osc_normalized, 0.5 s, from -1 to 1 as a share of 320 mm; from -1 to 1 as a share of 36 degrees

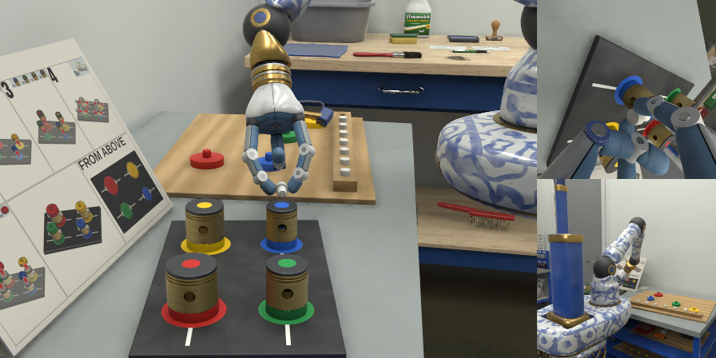R 459 269 77, -19 56 -80, -11 80 59, 26, tips 0 29 102, 15 8 147, -15 9 147. Base. Camera 314 1125 399, 18 -92 -34, -98 -19 0

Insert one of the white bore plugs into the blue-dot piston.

[0.005, 0.002, -0.095, 0.020, 0.004, 0.009, 0.85, 0.000, 0.000, 0.000, 0.000, 0.000, 0.000, 0.000, 0.000, 0.000, 0.000, 0.000, 0.000]
